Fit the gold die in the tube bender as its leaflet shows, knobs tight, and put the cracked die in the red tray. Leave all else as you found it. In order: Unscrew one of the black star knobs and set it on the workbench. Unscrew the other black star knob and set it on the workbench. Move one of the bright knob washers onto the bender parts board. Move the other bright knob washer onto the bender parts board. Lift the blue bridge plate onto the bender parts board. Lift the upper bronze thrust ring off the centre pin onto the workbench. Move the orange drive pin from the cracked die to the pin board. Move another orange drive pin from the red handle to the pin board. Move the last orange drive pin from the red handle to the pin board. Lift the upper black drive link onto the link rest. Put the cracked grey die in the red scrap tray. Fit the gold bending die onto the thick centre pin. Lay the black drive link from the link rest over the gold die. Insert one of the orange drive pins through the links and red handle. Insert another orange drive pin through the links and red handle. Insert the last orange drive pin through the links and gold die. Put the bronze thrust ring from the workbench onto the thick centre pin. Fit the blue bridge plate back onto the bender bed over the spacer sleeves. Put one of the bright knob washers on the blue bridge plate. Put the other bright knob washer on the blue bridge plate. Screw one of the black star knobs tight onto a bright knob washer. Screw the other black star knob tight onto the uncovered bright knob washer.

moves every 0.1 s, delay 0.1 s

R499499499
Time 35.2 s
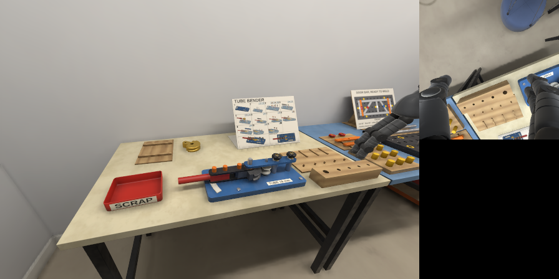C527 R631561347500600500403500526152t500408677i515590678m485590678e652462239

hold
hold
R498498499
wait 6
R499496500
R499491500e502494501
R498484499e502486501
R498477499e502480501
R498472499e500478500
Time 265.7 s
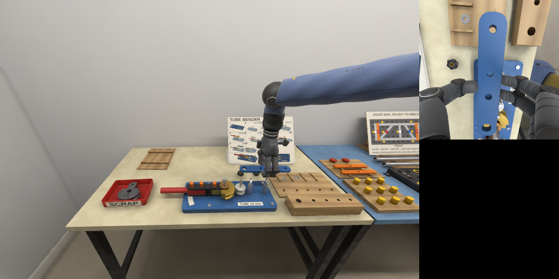C527 R558615397500600499502499400036t500470659i515529660m485529660e629499319

R448504480e480503514
R464509486e487508513
R481509492e494508509
R493504497e499506505
Re501503501
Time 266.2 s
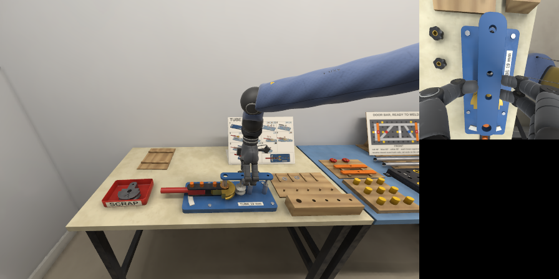C527 R539619389500600498502498400036t500470659i515529660m485529660e619498325

hold
hold
hold
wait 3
R498498499501500499500
R498499500502499498500
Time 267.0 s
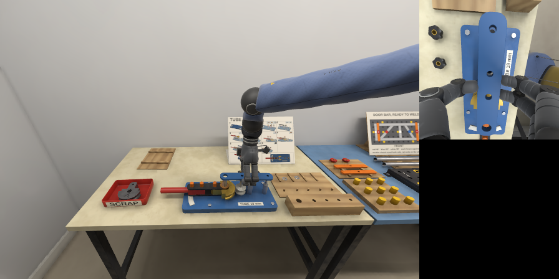C527 R539619389500600498502498400036t500470659i515529660m485529660e619498325

R498500500502499497500
R498501500501500498500
R499503499
R499503499
R499503499
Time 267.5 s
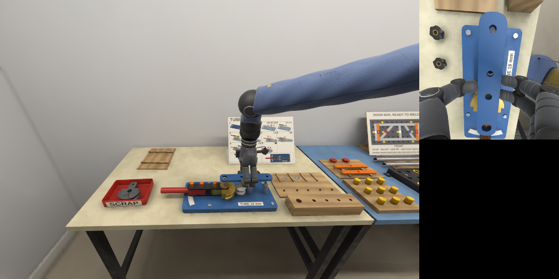C527 R539621390502600500502500400036t500470659i515529660m485529660e618498326

R499503499
R499503499
R498503499
R498503499
R499503499
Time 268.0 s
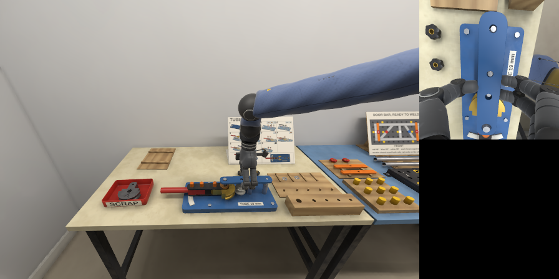C527 R538624389502600500502500400036t500470659i515529660m485529660e618500327

R499502500
R499502500
R499502499
R499502499
R499503499
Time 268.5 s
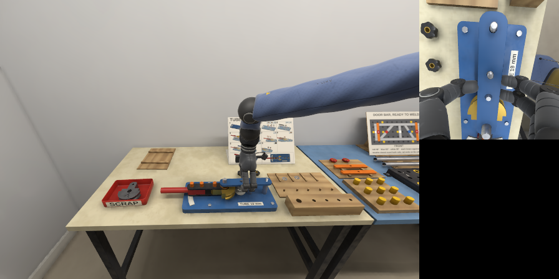C527 R539628389502600500502500400036t500470659i515529660m485529660e618502328

R499503499
R498501499
hold
hold
R499497500m500491498
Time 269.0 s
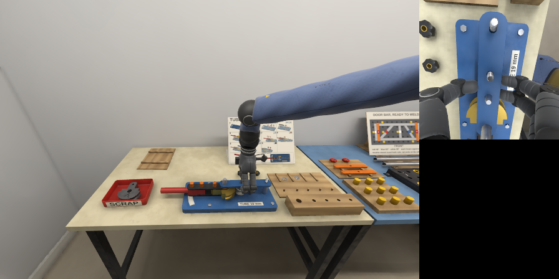C527 R538630390502600500502500400036t500470659i515529660m485529660e618504329

R499499500t500505498i500496499m500496499
Rt500499500i500501500m500501500
Rt500498500i500502500m500502500
R499498499t500497500i500503500m500503500
R499497499t500497500
R499491499i500502500e499495498
R499485499e499491496
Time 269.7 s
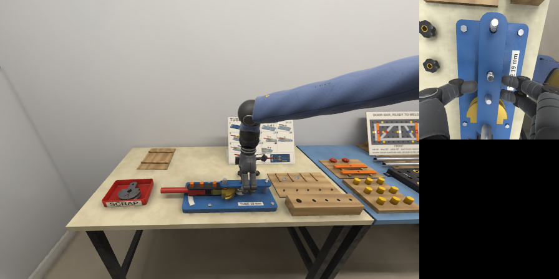C527 R539629390502600500502500400043t500467659i515532660m485532660e618503329

R499481499
R500479500m500501500
R506470503
R516463508
R535467517e513486483
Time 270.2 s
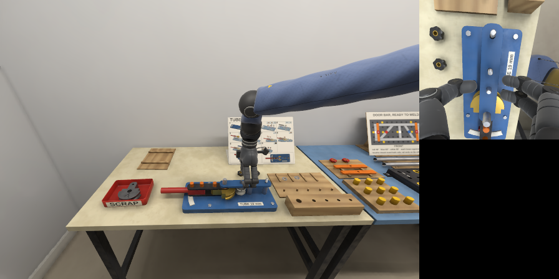C527 R540619390502600500502500400045t500465659i515533660m485533660e618497325

R551479524500500501500e518494484
R560493529e521503488
R562505530e519511494
R560515529500500500500e516516499
R558521528e514520503
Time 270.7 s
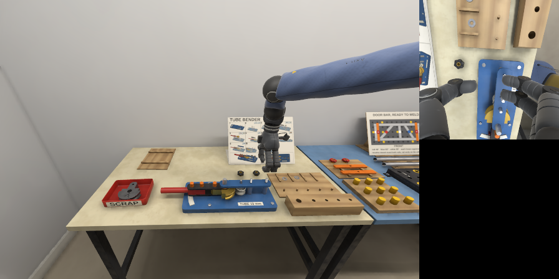C527 R565611403500600500502500400045t500465659i515533660m485533660e627495318

R556527527e512523506
R553534525501500500500e511526508
R544540521
R534541516
R519535509
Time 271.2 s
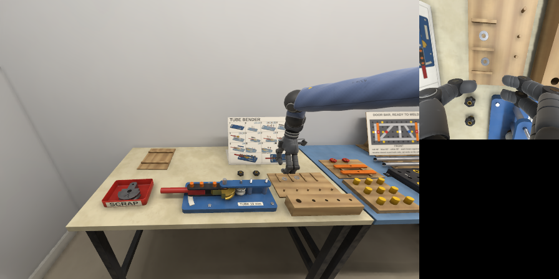C527 R594627417499600499503499400045t500465659i515533660m485533660e634506320

R508525504e505525508
R500512500e504518505
hold
hold
hold
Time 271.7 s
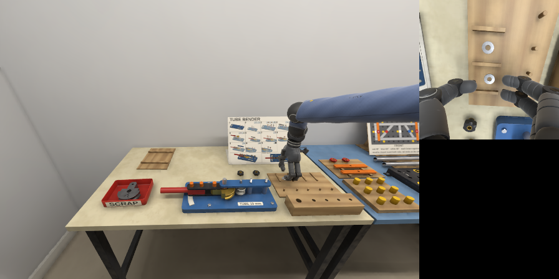C527 R600638420499600500503500400045t500465659i515533660m485533660e636515322

hold
R498506499t500502500i500495500m500496500
R498511498t500509500m500495500
R499513498t500507500i500495500m500495500
R499510499i500495500m500495500
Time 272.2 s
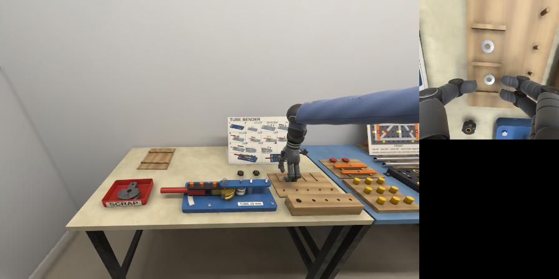C527 R599641420499600500503500400040t500468659i515530660m485531660e637516323

R499509499t500502500i500495500m500495500
R498508499t500502500m500496500
R499505499t500498500i500499500m500499500
Rt500501498i500497499m500497499
Rt500506497i500493498m500494498
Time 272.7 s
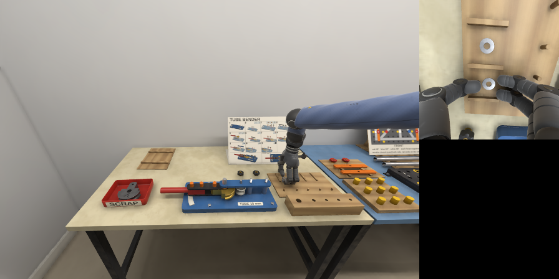C527 R600646420500600500503500400028t500474659i515524660m485525660e637519323

Rt500511495i500490496m500491496
Rt500509497i500493498m500493498
Rt500496503i500506503m500505503
Rt500494504i500508503m500506503
Ri500509503m500507503
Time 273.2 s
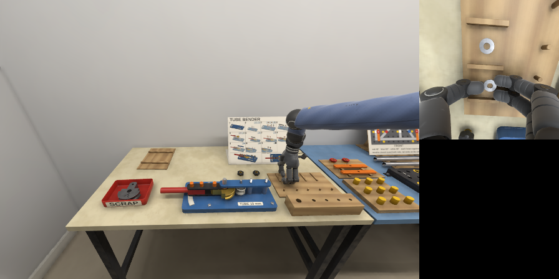C527 R600646420500600500503500400016t500480656i515518658m485519658e637519324

Rt500496502
R499499499i500505502m500504502
Rt500497501
Rt500498501m500503502
Ri500502502
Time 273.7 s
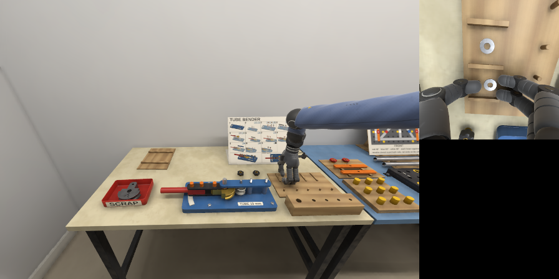C527 R600646420500600500503500400029t500474659i515526660m485525660e637519323

Ri500501502
R499500499m500502501
R499501499t500501500i500500501
R499502499m500501501
R499503499
Rt500502499i500499500
hold
Rm500500501
R499502499i500499501m500500501
R499501498
Ri500498501
R499500498
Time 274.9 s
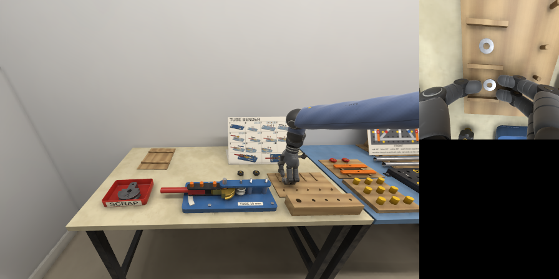C527 R600646419500600500503500400026t500475658i515524660m485524660e637519324

hold
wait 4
Ri500500501
hold
R498494499
R498485499t500499500i500501500
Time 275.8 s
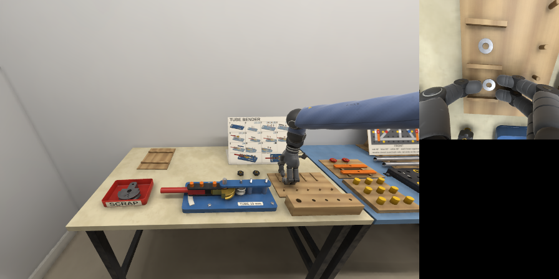C527 R600645419500600500502500400025t500475658i515523660m485524660e637519323

R493471496m500500499
R486457492
R473452485
R459456479e491475494
R450465474e489478497
